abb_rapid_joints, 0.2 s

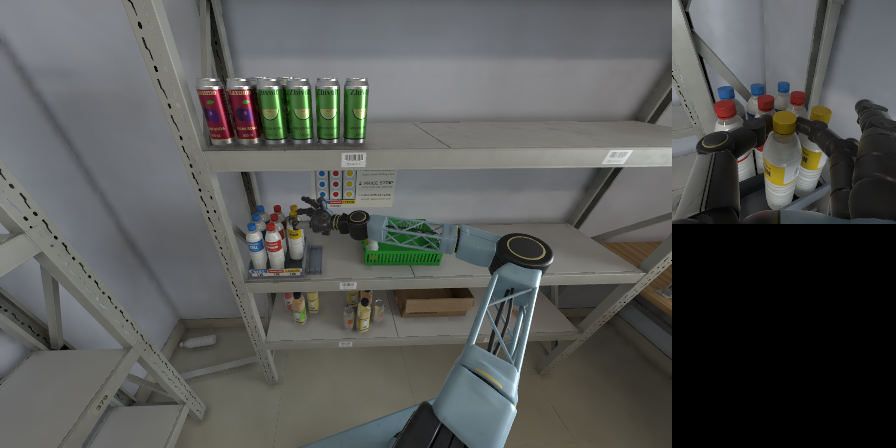R joints 61 78 89 113 0 1 11, 828 134 1156, 62 78 -11, 78 -62 0, 22, tips 0 -23 174, 30 100 174, 0 22 176, -30 102 174. Torso joints 481. Base. Head -15 34. Camera 26 180 1651, 80 -22 -56, -27 -96 0
MoveAbsJ [61.5,77.7,88.6,112.6,0.0,1.0,10.9], vmax, fine, tool0;
g_MoveTo 21.5;
Set_thumb [0.0,-23.3,174.3];
Set_index [30.3,100.4,174.0];
Set_middle [0.0,21.6,176.0];
Set_ring [-30.3,102.2,173.8];
Set_torso [480.6];
Set_base [0.0,0.0,0.0];
Set_head [-15.5,34.1];

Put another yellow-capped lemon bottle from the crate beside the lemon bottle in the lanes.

MoveAbsJ [61.3,78.1,88.5,112.6,-0.2,0.8,10.6], vmax, fine, tool0;
g_MoveTo 6.7;
Set_thumb [0.0,4.1,161.7];
Set_index [30.3,97.1,175.1];
Set_middle [0.0,-20.3,154.3];
Set_ring [-30.3,107.9,169.7];
